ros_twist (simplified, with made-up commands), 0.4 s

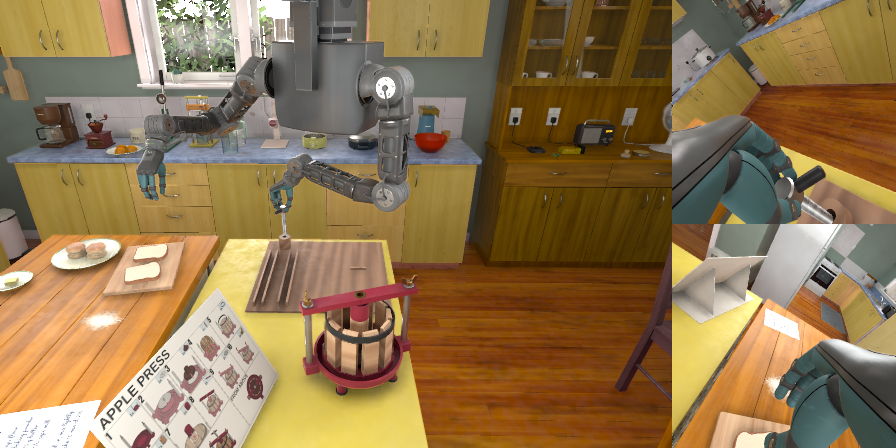R 391 -398 1202, 1 1 -100, 94 34 1, 36, tips 15 22 124, 24 72 126, 6 72 125, -10 40 66. L 8 -189 1048, 1 0 -100, 9 100 0, 16, tips 15 -30 124, 24 -61 125, 6 -62 125, -10 -41 57. Base. Camera 1208 697 1692, -79 -43 -44, -48 88 0

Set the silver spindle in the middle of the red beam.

right_twist: {linear: {x: 0.000, y: 0.000, z: 0.000}, angular: {x: 0.00, y: 0.00, z: 0.00}}
right_gripper: {position: 0.036}
right_thumb: {thumb_x: 0.000, thumb_y: 0.000, thumb_z: 0.000}
right_index: {index_x: 0.000, index_y: 0.000, index_z: 0.000}
right_middle: {middle_x: 0.000, middle_y: 0.000, middle_z: 0.000}
right_ring: {ring_x: 0.000, ring_y: 0.000, ring_z: 0.000}
left_twist: {linear: {x: 0.132, y: 0.161, z: 0.057}, angular: {x: 0.00, y: 0.01, z: 0.22}}
left_gripper: {position: 0.002}
left_thumb: {thumb_x: 0.000, thumb_y: 0.000, thumb_z: 0.000}
left_index: {index_x: 0.000, index_y: 0.000, index_z: 0.000}
left_middle: {middle_x: 0.000, middle_y: 0.000, middle_z: 0.000}
left_ring: {ring_x: 0.000, ring_y: -0.003, ring_z: -0.003}
cmd_vel: {linear: {x: 0.000, y: 0.000}, angular: {z: 0.000}}
